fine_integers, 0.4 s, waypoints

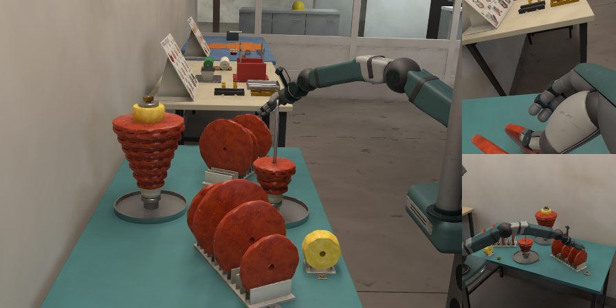R 707 542 198, 6 78 -63, 95 -24 -20, 21, tips 16 30 123, 21 65 125, 4 67 125. Base. Camera -1192 710 665, 95 -3 -31, -3 -100 2
70734,54208,19791,-19241,-13598,-7266,2119,1552,2966,12312,2104,6477,12477,425,6694,12477,0,0,0

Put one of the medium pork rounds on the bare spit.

70681,54170,14626,-19216,-13604,-7252,2761,1528,2626,12420,2102,6844,12523,431,6790,12517,2,0,0
